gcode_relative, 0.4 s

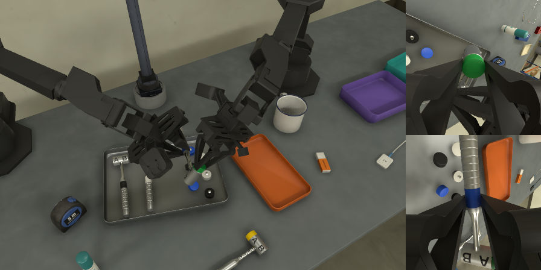R 348 10 139, 4 62 -78, 0 78 62, 15. L 418 27 174, 7 -62 -78, 28 -74 61, 24. Camera 787 -103 717, -62 22 -76, 34 94 0

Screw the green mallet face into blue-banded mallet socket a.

T1 G91 G1 X0.9 Y-0.2 Z0.2 A0.1 B-0.1 C-0.2 S5.3
T2 G91 G1 X0.7 Y-0.2 Z0.0 A9.3 B-21.9 C-31.6 S38.8
